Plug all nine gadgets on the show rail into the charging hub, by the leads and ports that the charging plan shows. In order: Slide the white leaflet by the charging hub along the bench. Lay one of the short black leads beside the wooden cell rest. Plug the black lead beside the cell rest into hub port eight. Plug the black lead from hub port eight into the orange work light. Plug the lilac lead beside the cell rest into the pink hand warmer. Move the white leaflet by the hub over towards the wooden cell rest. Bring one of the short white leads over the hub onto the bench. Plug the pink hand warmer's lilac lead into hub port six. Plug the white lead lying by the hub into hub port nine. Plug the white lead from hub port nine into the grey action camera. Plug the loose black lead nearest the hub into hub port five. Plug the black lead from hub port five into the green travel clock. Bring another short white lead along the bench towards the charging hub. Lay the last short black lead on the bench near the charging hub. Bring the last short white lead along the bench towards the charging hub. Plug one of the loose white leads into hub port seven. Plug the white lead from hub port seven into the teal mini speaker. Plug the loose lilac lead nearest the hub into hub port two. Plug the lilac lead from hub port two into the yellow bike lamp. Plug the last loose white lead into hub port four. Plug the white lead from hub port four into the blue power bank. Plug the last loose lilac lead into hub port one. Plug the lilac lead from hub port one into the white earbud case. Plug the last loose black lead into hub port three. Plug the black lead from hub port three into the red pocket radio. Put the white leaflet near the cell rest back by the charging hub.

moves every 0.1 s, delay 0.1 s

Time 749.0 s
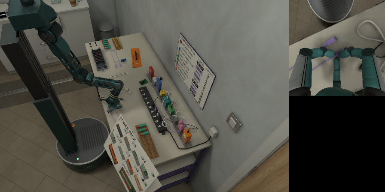C549 R442820493492599515554491584015t500484636i514508632m486508636e393747508

Rt500505497i497498500m506496496
R500508499t500509494i490494496m512493491
Rt500513491i484491491m517490486
Ri486492492m517490485
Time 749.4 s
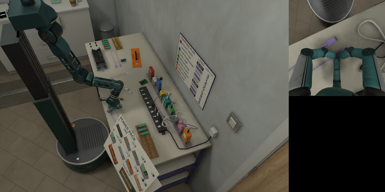C549 R442820493492599515554491584008t500488633i511507629m490506633e393747508

R499505500t500511493i489494495
Rt500512493m516490486
Ri489494495
Rt500512492i488493494m517490485
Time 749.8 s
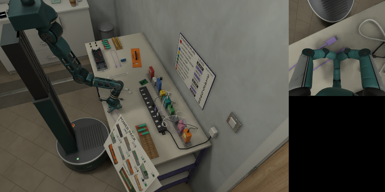C549 R442821493493599515554491584001t500490633i507504628m492505633e393747508

hold
R499503500
R499500500
R499498500t500513491i487493493m518490484
R499495500
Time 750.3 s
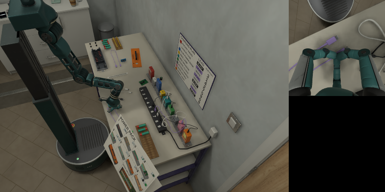C549 R442820493492599515554491584001t500491634i506504629m492505634e393747508

R498491500t500514490i486492491m519489483
R499488500t500512492i489494493m516491486
R499484500500500497500t500511493i491495494m515491488
R500481500501500494500i490494493m515491487
